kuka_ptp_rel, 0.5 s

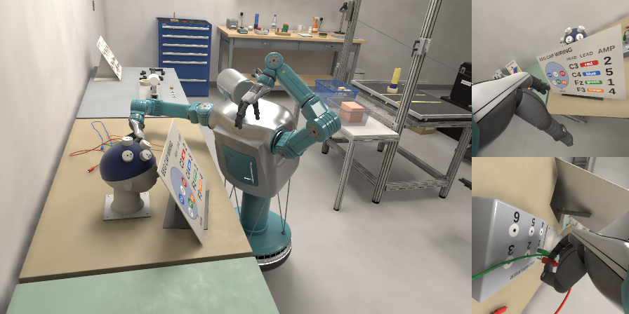R joints 94 75 -51 119 90 -51 -60, 633 -277 93, 76 -8 -64, 7 100 -4, 1, tips 17 34 106, 18 57 108, 7 45 63. L joints 167 45 -69 108 111 -115 70, 428 194 326, 0 0 -100, -100 0 0, 96, tips 15 12 123, 21 -106 124, 4 -106 125. Torso joints 33. Base. Camera 1441 915 793, -72 -54 -45, -63 77 8

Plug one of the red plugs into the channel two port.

R: PTP_REL {A1 -2.70, A2 0.57, A3 -1.14, A4 0.79, A5 -2.19, A6 2.39, A7 -0.17}
R: GRIP(0.4)
